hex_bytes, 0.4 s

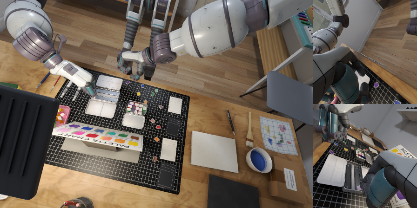R -187 609 357, 19 98 -9, 87 -21 -45, 0, tips 29 55 100, 26 58 153, 8 54 93. L -39 592 456, -23 94 -27, 82 4 -58, 9, tips 24 -37 133, 26 -79 135, 9 -54 93. Base. Camera 654, 15 87 47, 99 -17 0

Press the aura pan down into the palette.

800800800800800800FFF8008008008008008008008008008518267D780980082FEC9800800800800800800800800800800800800
